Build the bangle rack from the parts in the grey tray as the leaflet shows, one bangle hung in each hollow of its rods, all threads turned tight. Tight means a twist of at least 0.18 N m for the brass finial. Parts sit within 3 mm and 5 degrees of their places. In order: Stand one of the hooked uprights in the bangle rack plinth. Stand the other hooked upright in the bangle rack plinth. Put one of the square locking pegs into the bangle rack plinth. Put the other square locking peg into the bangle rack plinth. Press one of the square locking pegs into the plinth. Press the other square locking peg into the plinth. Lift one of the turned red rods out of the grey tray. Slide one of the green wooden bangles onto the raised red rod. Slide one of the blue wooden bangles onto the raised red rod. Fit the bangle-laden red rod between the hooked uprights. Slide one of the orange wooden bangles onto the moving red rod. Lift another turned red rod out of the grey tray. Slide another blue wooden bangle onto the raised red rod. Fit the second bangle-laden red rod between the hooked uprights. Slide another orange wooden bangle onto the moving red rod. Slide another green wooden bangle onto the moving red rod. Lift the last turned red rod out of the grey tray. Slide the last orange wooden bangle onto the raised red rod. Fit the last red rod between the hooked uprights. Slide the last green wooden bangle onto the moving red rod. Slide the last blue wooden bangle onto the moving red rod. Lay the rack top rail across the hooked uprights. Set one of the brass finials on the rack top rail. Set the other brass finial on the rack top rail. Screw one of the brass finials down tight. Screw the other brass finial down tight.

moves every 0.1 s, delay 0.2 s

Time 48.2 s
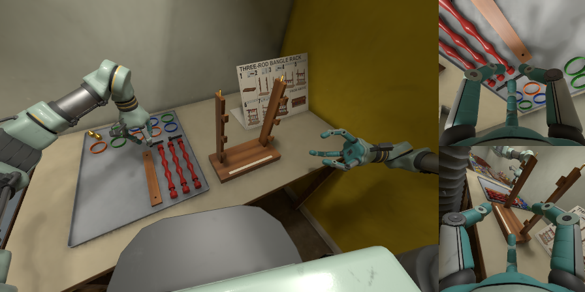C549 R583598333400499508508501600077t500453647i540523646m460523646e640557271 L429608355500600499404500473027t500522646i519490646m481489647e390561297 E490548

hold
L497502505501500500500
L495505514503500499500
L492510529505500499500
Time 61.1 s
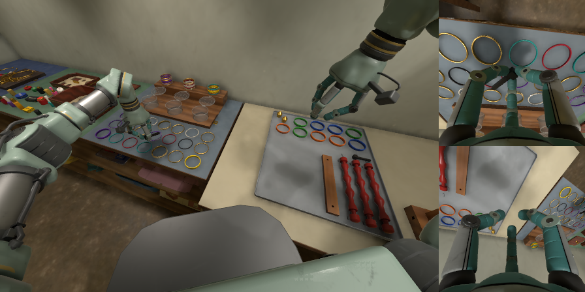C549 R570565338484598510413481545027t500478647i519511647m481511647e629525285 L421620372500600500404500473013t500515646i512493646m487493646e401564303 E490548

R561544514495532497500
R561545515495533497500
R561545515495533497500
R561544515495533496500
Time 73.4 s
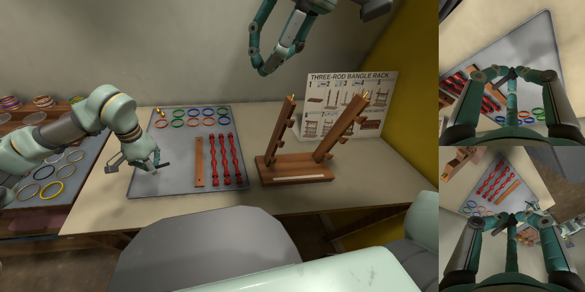C548 R522528326472596505410476463013t500486646i513507646m488507646e603499303 L447610324506600501401506489013t500515645i512493646m488493646e386567288 E490548

Rm515492491 B497463468
Lt499490495i490506494 B499479482
Lt499490495 B500490491
Lt499490496 B503485486
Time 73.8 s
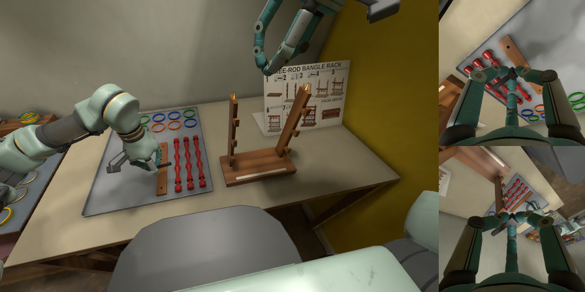C549 R522529325468595504411472463012t500486646i513507646m488507646e595500300 L444608323502600500401502489013t500515645i512493646m488493646e377566288 E490548

Lt499490496 B505470474
Lt499490496 B507457463
Lt499490495 B508452460
Lt499490495 B507457465
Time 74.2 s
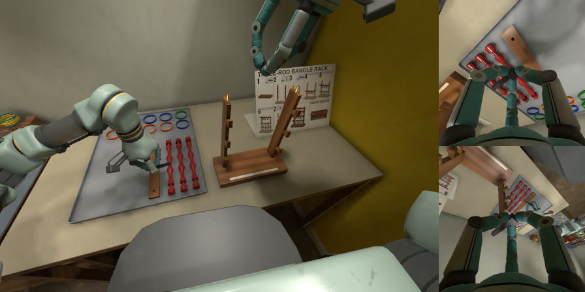C548 R523528326472596505410476463012t500486646i513507646m488507646e603500303 L447610325506600501401506489013t500515646i512493645m488493646e386567289 E490548

Lt499490495 B505471477
Lt499491496i490506495 B502489490
Lt499491496
Lt499491495m513509492
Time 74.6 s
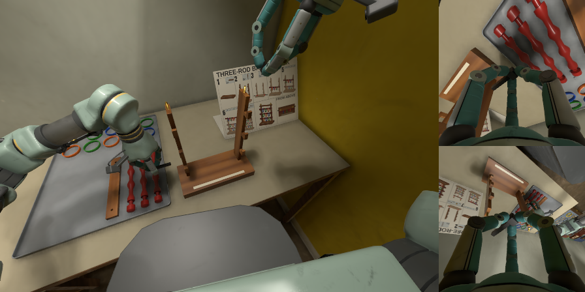C549 R521529325469595504411472463012t500486646i513507646m488507646e595500300 L443608323503600500401503489013t500515646i512493646m488493646e378566288 E490548

Lt499490495
Lt499490495
Lt499491495
Lt499491495
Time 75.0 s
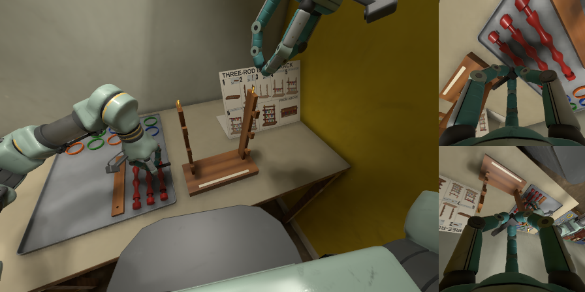C549 R523528326471596505411474463012t500486646i513507646m488507646e603500302 L446609324505600501401505489013t500515646i513493646m488493646e385567290 E490548

Lt499491495
Lt499490495
Lt499490496
Lt499490496
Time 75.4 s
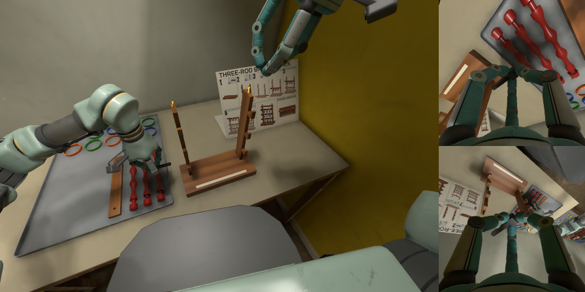C549 R522529326470595504411474463012t500486646i513507646m488507646e601500301 L445609324504600500401504489013t500515645i512493646m488493646e383567290 E490548

Lt499490495
R501497499 L501499499t499490495
R500489498 L501503498500500501500t499490495
R500477498 L502508496t499491495
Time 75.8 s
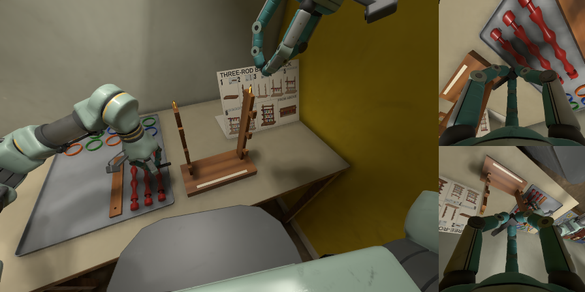C549 R522529326470595504411474463012t500486646i513507646m488507646e601500301 L445609324504600500401504489013t500515646i512493646m488493646e384567290 E490548

R500459498 L504516494499500503500t499491495
R500449501501499500500 L506522493499500504500t499491495
R502454508502495499500 L508526492498500505500t499490495
R504473517503491498500 L509528491498500505500t499490496
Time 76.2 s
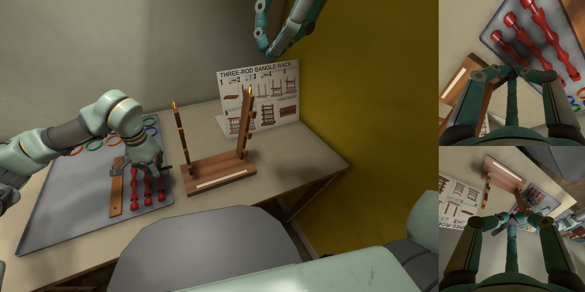C549 R523519326470595504411474463012t500486646i513507646m488507646e599496300 L446613323502600500401502489013t500515645i512493646m488493646e384568290 E490548

R508502530505485497500 L509528492499499505500t499490496i490505494e512510507
R510527540507480496500 L508526493499499505500t499490496e510508506
R513546545508476495500 L507520494499499504500t499490495e509504506
R515554545508474494500 L505513496t499490496
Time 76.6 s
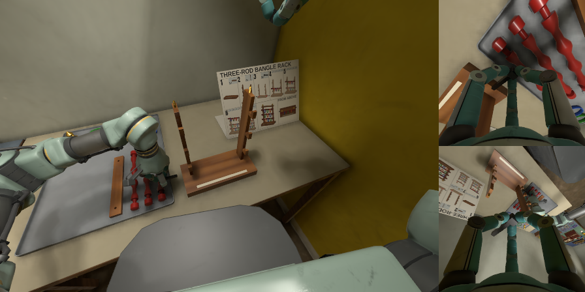C549 R524512333472596505416478451012t500486646i513507646m488507646e593490298 L449623320495600498401495489013t500515646i512493646m488493646e388573293 E490548

R516559542508473493500 L502506497500500501500t499490496
R517560539508472493500 Lt499491496m512508493
R518562535507472493500 Lt499491496
R519564532506471493500 Lt499491496
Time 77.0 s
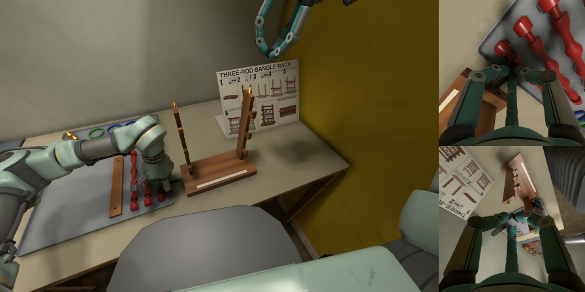C549 R530532350477597505435489425012t500486646i513507646m488507646e594499305 L450627319492600497401492488013t500515646i512493645m488493646e390574294 E490548

R520566528506471493500 Lt499491496
R520566524505470493500
R521567520504469493500
R522568516503468492500
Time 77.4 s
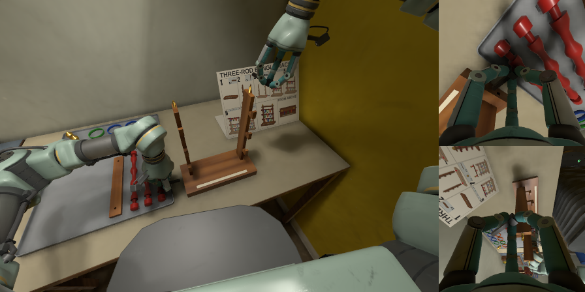C549 R537556361484599505465499406012t500486646i513507646m488507646e597510311 L450628319492600497401492488013t500515646i512493645m488493646e390573294 E490548

R523569512503467492500
R524569508502466493500
R524569504501465493500
R525569500500465494500e506529505
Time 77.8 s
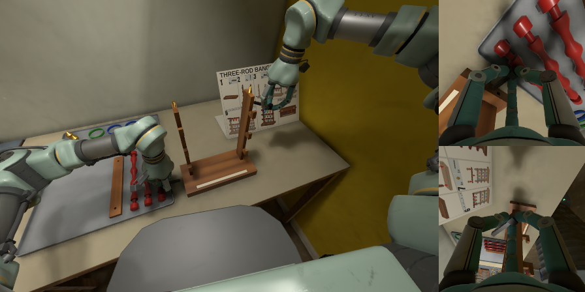C549 R545581367491600504505504400012t500486646i513507646m488507646e600521315 L450627319492600497401492488013t500515646i512493645m488493646e390573294 E490548

R524568496500466494500
R522565494500468495500
R518558493500474496500
R513550495500481497500
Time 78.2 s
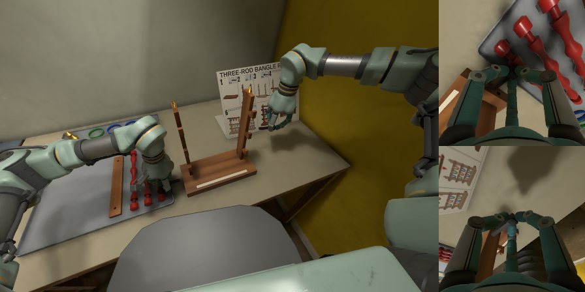C549 R554606367498600501546502411012t500486646i513507646m488507646e603532317 L450627319492600497401492488013t500515646i512493645m488493646e390573294 E490548

R506540496500490498500
R502531498500496499500
R500521499
R499514499
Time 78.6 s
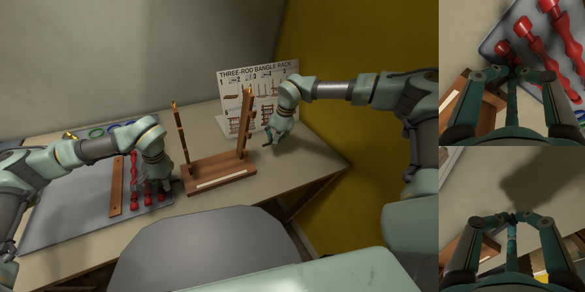C549 R559624366501600501564500424012t500486646i513507646m488507646e605541317 L450627319492600497401492488013t500515646i512493645m488493646e390573294 E490548

hold
hold
hold
R500499499
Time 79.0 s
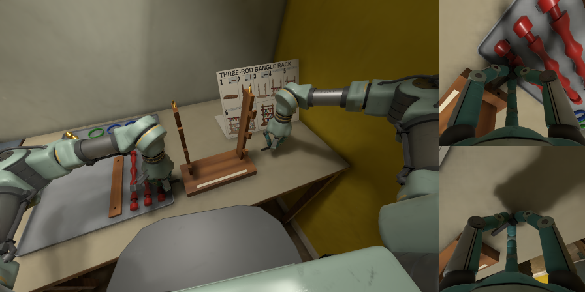C549 R559629366501600501565500424012t500486646i513507646m488507646e604545318 L450627319492600497401492488013t500515646i512493645m488493646e390573294 E490548

hold
L500503498
L503504499500501500500
L506505499
L509505501t499491496i491506495m513509492
L510504501
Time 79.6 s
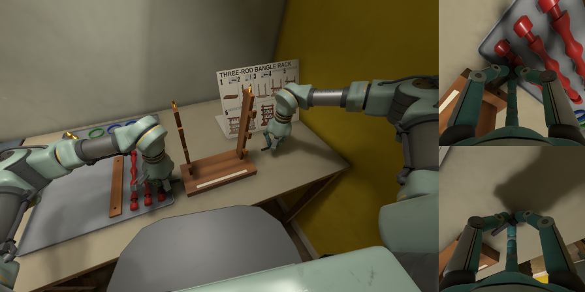C549 R559629366501600501565500424012t500486646i513507646m488507646e604545318 L451627319491600497401491489013t500515645i512493645m488493646e391573294 E490548

R499498499 L511501503t499490495
L512499503t499490495i491505495
L514498504t499489495
L515497505
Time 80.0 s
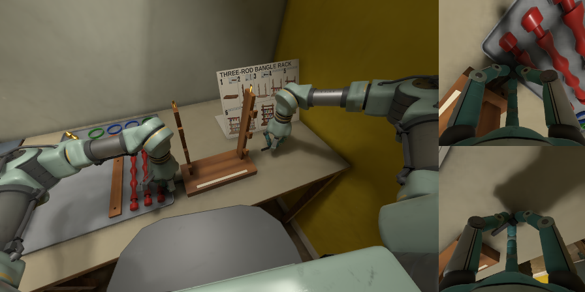C549 R559629366501600501565500424012t500486646i513507646m488507646e605545318 L454629320491600497401491489013t500517646i513495645m488495646e394575296 E490548

L515497505
L515498505e512496509
L514498505e512494509
L512498504e511493508
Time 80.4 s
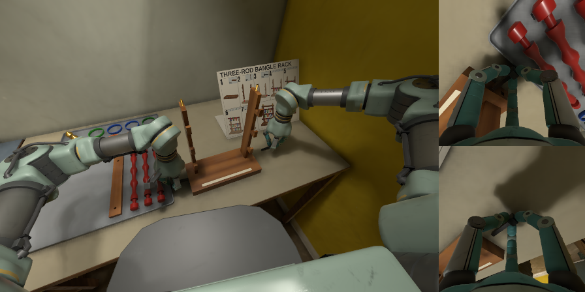C549 R559629366501600501565500424012t500486646i513507646m488507646e604545318 L459629322491600497401491489013t500517646i513495645m488495646e398575299 E490548

hold
L503498500
L497498499
L494498497t499489495i491503496
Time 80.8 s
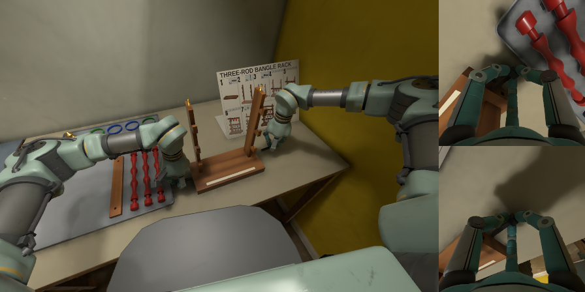C549 R559629366501600501565500424012t500486646i513507646m488507646e604545318 L462630323491600497401491489013t500516646i513495645m488495646e401573301 E490548

L494498497t499489494m512507493
Lt499489495
hold
hold
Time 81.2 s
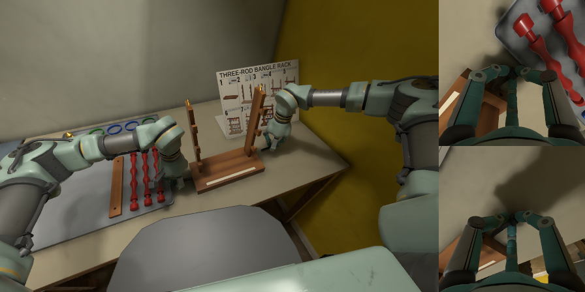C549 R559629366501600501565500424012t500486646i513507646m488507646e604545318 L461630322492600497401491489013t500515646i513494646m488493646e399573300 E490548

R497498498 L498499501500500499500
R494499497 L497499503501500497500
R489499496 L495500507502500495500
R486501495500500499500 L494501510503500493500
R486502495 L493502511503500493500
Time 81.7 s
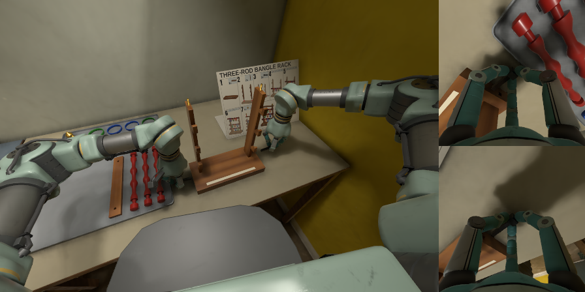C549 R558629366501600501564500424012t500486646i513507646m488507646e604545318 L460629323493600497401493489013t500515646i513493646m488493646e398573300 E490548

R488503496 L494503510503500493500
R492503497 L495503507
R496503498 L498503503501500497500
hold
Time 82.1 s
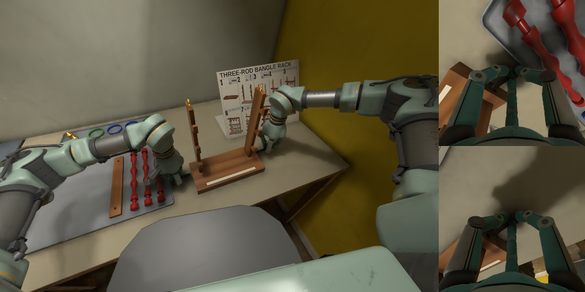C549 R554631364502600501564499424012t500486646i513507646m488507646e602545320 L459630327501600501401501489013t500515646i513493646m488493646e395576296 E490548

Rt499508496i486496493
hold
hold
R498498498500499500500 L500499499500498500500
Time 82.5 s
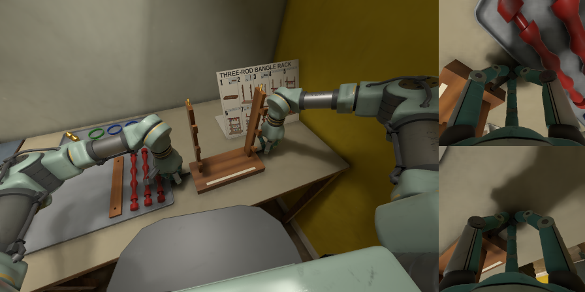C549 R553632364502600501564499424012t500486646i513507646m488507646e601546320 L458631328504600501401504489013t500515646i513493646m488493646e394577295 E490548

R497498497 L500499499500497500500
R495498497 L501499499500497500500
R495498497 L501499499500498500500
R494499497 L503499500
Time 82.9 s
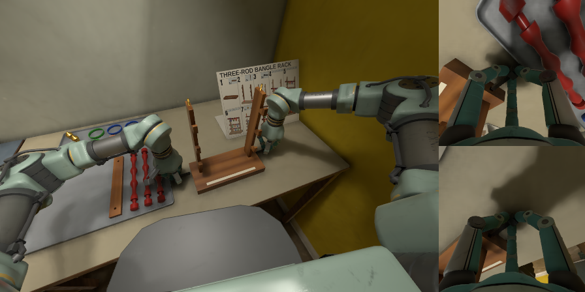C549 R552632364502600500565499424012t500486646i513508646m488507646e601546320 L458632328504600501401504487013t500515646i513493646m488493646e394578295 E490548

R495499497 L504499501
R496499497 L505498501
L504498501
hold
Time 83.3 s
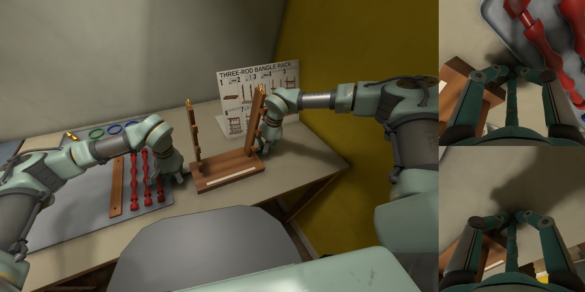C549 R550632363502600501565499424013t500486646i513508646m488507646e600546321 L459632328504600501401504485013t500515646i513493646m488493646e395578296 E490548

hold
hold
R497498498 L503499500
R494498497500499499500 L506499501
R491498496 L508499502500499500500
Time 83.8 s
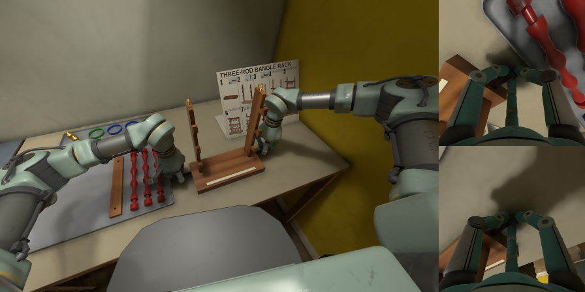C549 R550632363502600500565499424013t500486646i513508646m488507646e600546321 L460631329504600501401504486013t500515646i513493646m488493646e396578296 E490548

R491499495 L508498502
R493499496 Lt499490495m512510493
hold
Ri487494493m516493491 L500499499
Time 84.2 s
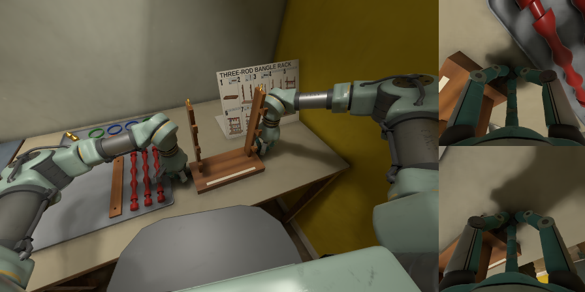C549 R548632362503600500566499425013t500486646i513508646m488507646e598546322 L463632330503600501401504485013t500515646i513493646m488493646e398578298 E490548

Lt499490495i491505495m513510492
hold
Rt499506498i490496495m512495494 Lt499492496i493504496m510507494
Rt500502499i496499498m504498498 Lt500497499i498501499m503503498
Rt500499500i501500500m499500500 Lt500501500i501500500m499500500
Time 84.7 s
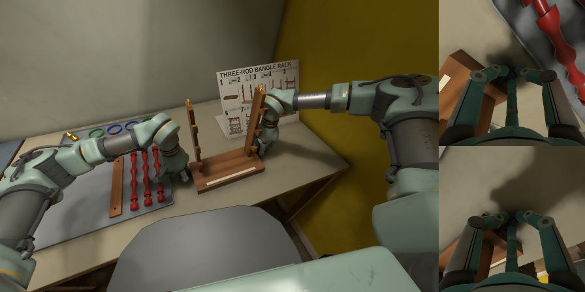C549 R547632362503600500566499425013t500486646i513508646m488507646e598546322 L464631330503600501401504485013t500515646i512493646m487493646e399578298 E490548

Rt500498500i502501500m498501500 Lt500502500i502499500m498499500
Rt500497500i503502500m498501500 Lt500503500i503498500m498499500
R501497499499499505500t500496500i503502500m497502500 L498498499502498496500t500504500i504498500m497498500
R502496500497497511500t500490500i509505500m491506500 L497497499503497490500t500511500i509495500m490494499
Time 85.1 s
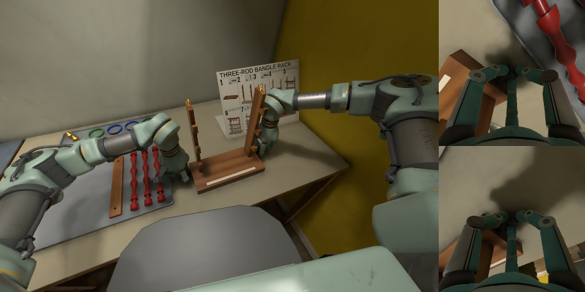C549 R547632362503600500566499425017t500484646i515509646m485508646e598546322 L464631330504600501401504485017t500517646i514492646m485492647e399578298 E490548

R504495500495496519500t500490500 L496496498505494482500t500509501i508495501m491495500
R504494500493494525500 L496494497506493476500t500506500
R505493501492493529500m497502500 L495494496507492472500t500502500
R505493501491493530500 L494494497508491471500m499499500
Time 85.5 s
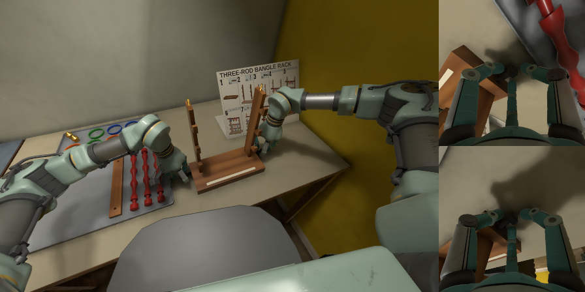C549 R547631362487599496568505427036t500474646i522513646m478513646e602548320 L463631330517598506404518480036t500527647i522488646m477487646e394582294 E490548

R505494501491493530500 L495495497508491471500
R504494501492493528500 L496495498507492474500
R499495500495495522500 L501496500505494480500
R494496498497497515500 L506496502503496488500
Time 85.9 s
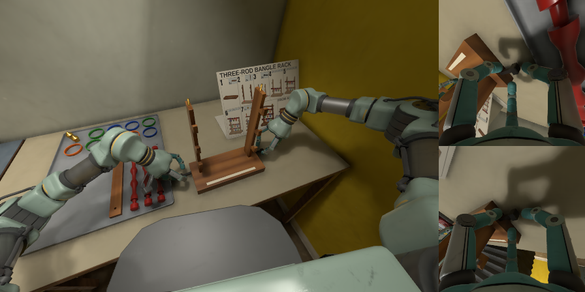C549 R548629362454587482569523431039t500472646i524514646m476514646e610556315 L463629330549585518419552474039t500528646i524487647m476486647e384595276 E490548

R489497495498498508500 L511498503502498494500
R487498493 L513498504
R485499493 L514499504
R485499493 L514499505
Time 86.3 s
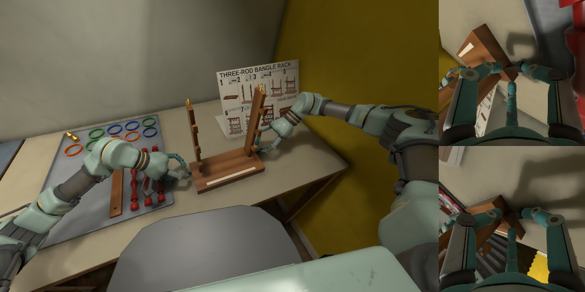C549 R546628362440577477567532433040t500472646i524514646m476514646e610561314 L465628331560577523428564473040t500528646i524487647m476486647e383602268 E490548

R486499494 L512499504
R489498494 L510499503
R491498495 L508499502
R493498496 L506499501
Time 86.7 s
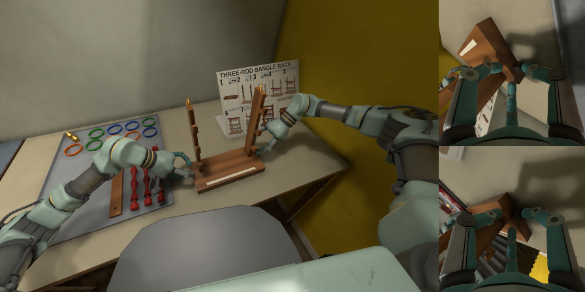C549 R541628360440577477567532433040t500472646i524514646m476514646e609561314 L470628333560576523429565473040t500528646i524487647m476486647e386603271 E490548

R494499497 L505499501
R495499497 L503499500
hold
hold
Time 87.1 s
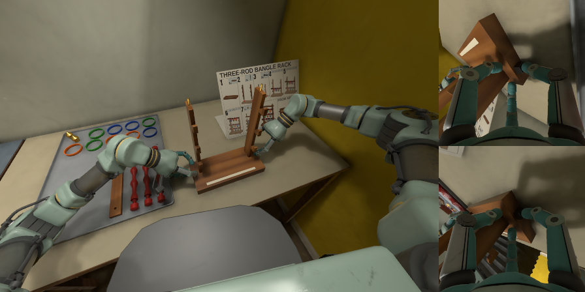C549 R539628359440577477567532433040t500472646i524514646m476514646e609562314 L472628334560577523428564473040t500528646i524487647m476486647e388604273 E490548

hold
R501497499 L498497498t500502500i503498500m498498500
R504494500 L494493497
R509487502 L489484495m498499500
R512479504 L484474494500501500500
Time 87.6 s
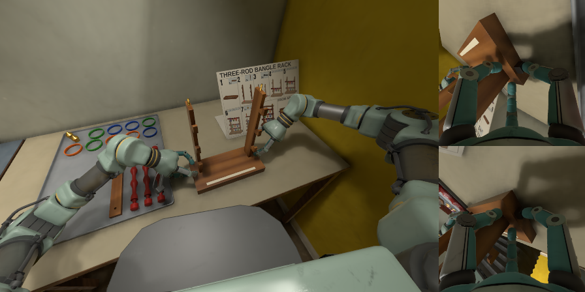C549 R539627359440577477567532433040t500472646i525515646m476514646e609561314 L472627333560577523428564473043t500530646i525486647m475485647e388604273 E490548

R514470505 L480466493503504502500
R513466504 L476465492506510506500
R510469503 L472474493512520513500
R506476501 L466486493517530519500
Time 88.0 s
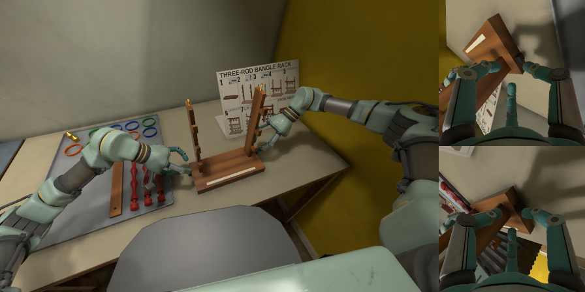C549 R543620360440577477567532433040t500472646i524514646m476514646e610559314 L466619332559577523427564476045t500531646i527485647m474485647e384599273 E490548

R503486500 L461496493520539523500
L458499492521544525500
L457499492520547526500
L456498490518549525500
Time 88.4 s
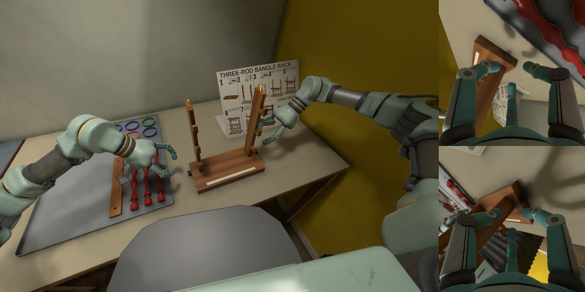C549 R545612361440577477567532433040t500472646i524514646m476514646e612554313 L454614329549585520413546518045t500531646i527485647m474485647e376586273 E490548

L455497489515550524500
L453495487512551523500
L453494485510552522500
L453492484507554521500
